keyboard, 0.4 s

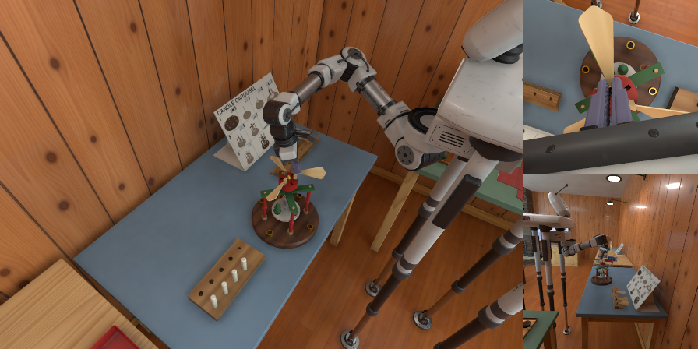R 119 700 706, 33 94 -2, -9 1 -100, 5. Base. Camera 990, 0 72 70, 100 0 0

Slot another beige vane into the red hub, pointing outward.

> f15 w1 x5
